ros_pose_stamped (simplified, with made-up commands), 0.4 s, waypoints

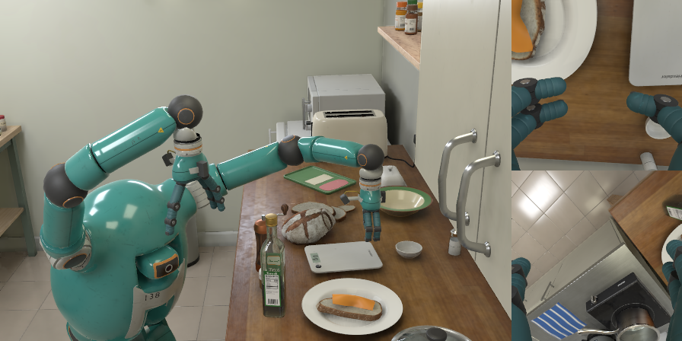R 452 -143 1301, 0 0 -100, 0 100 0, 126, tips 0 -75 146, 12 74 147, -12 74 147. L 584 401 1060, 1 -1 -100, -62 79 -2, 52, tips 0 35 132, 12 -34 133, -12 -34 133. Base. Camera 1341 -983 1867, -60 71 -36, 77 63 -4
right_pose: {position: {x: 0.4518, y: -0.1429, z: 1.3013}, orientation: {x: 0.000, y: 1.000, z: 0.001, w: 0.001}}
right_gripper: {position: 0.1261}
right_thumb: {thumb_x: 0.0000, thumb_y: -0.0749, thumb_z: 0.1456}
right_index: {index_x: 0.0115, index_y: 0.0736, index_z: 0.1467}
right_middle: {middle_x: -0.0115, middle_y: 0.0736, middle_z: 0.1467}
left_pose: {position: {x: 0.5835, y: 0.4014, z: 1.0598}, orientation: {x: -0.327, y: 0.945, z: -0.008, w: 0.005}}
left_gripper: {position: 0.0523}
left_thumb: {thumb_x: 0.0000, thumb_y: 0.0353, thumb_z: 0.1320}
left_index: {index_x: 0.0115, index_y: -0.0342, index_z: 0.1332}
left_middle: {middle_x: -0.0115, middle_y: -0.0339, middle_z: 0.1329}
base: {forward: 0.0000, left: 0.0000, turn_left: 0.000}

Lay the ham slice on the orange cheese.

right_pose: {position: {x: 0.4512, y: -0.1410, z: 1.3017}, orientation: {x: 0.000, y: 1.000, z: 0.000, w: 0.000}}
left_pose: {position: {x: 0.5830, y: 0.4028, z: 1.0587}, orientation: {x: -0.327, y: 0.945, z: -0.009, w: 0.004}}
left_gripper: {position: 0.0517}
left_thumb: {thumb_x: 0.0000, thumb_y: 0.0350, thumb_z: 0.1316}
left_index: {index_x: 0.0115, index_y: -0.0342, index_z: 0.1329}
left_middle: {middle_x: -0.0115, middle_y: -0.0344, middle_z: 0.1327}
base: {forward: 0.0260, left: 0.0571, turn_left: 0.221}
